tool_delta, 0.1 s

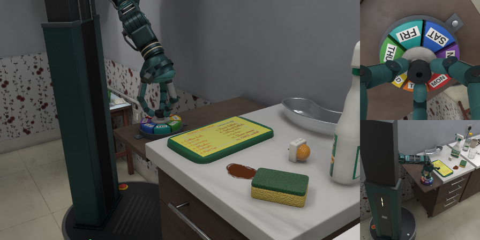R -71 365 991, 0 100 1, -75 -1 66, 31, tips 0 -25 152, 20 12 152, -20 12 152. Base. Camera 391, -1 37 93, 100 4 0

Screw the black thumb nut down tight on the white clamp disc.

R501499500501501448504t500499500i502502500m498502500 B500500500
